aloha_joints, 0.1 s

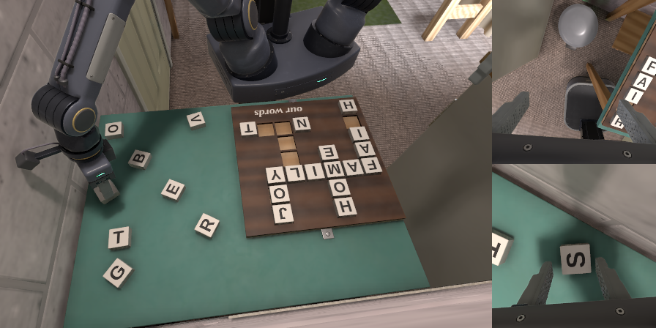R joints 35 23 -22 86 -9 45 22, 337 -631 53, 6 -19 -98, -95 -31 0, 53. L joints -17 25 -7 73 -17 87 13, 501 199 245, 0 0 -100, 0 -100 0, 110. Torso joints 481. Base. Camera 697 -434 615, -44 20 -88, 38 92 1
[-0.297, 0.430, -0.114, 1.268, -0.296, 1.517, 0.218, 1.00, 0.615, 0.400, -0.392, 1.508, -0.155, 0.779, 0.392, 0.48, 0.481, 0.000, 0.000, 0.000]

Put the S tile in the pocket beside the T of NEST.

[-0.297, 0.430, -0.114, 1.269, -0.296, 1.516, 0.218, 1.00, 0.662, 0.425, -0.351, 1.504, -0.172, 0.748, 0.416, 0.48, 0.482, 0.000, 0.000, 0.000]
